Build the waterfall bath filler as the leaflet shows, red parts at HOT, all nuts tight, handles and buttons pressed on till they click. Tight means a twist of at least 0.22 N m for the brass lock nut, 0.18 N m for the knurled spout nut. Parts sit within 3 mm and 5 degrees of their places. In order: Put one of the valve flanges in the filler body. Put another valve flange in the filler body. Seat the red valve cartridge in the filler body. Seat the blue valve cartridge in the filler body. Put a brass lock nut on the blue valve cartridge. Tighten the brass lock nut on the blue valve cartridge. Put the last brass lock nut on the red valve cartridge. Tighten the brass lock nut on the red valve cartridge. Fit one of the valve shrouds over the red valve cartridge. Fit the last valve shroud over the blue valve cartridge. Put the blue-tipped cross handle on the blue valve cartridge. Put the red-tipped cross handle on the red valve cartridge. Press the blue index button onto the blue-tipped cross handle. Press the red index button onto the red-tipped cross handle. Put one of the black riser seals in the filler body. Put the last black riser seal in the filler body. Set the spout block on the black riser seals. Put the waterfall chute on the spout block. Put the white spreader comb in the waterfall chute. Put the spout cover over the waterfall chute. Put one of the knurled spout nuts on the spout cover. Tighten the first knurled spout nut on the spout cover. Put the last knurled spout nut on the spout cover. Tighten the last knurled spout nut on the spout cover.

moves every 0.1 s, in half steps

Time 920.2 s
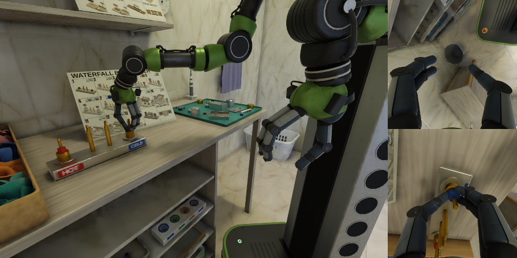C521 R439560410504600495593495463011t500485645i512512647m488515647e536495429 L543547326463593499593538505060t500539645i512462646m488462646e634481331

hold
hold
R504504498
R502502494
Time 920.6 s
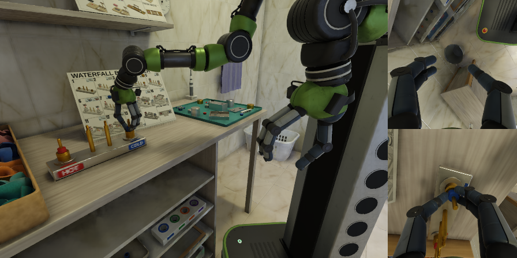C521 R439560410504600495593495463011t500485645i512512646m488514647e536495429 L543547327462593499593538505060t500539645i512462646m488462646e634481331

hold
R502500496
R502498494
R500500494
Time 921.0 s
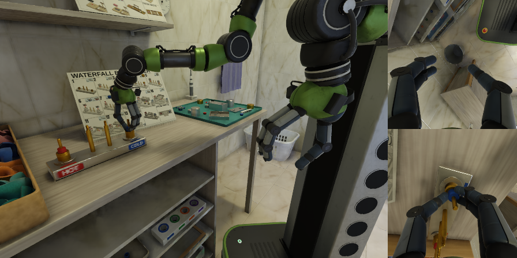C521 R439560409504600496593495463011t500485645i512512646m488514647e536495429 L543547327463593499593538504060t500539645i512462646m488462646e634481331

R499498492
R502498496
R502500500
R502502500
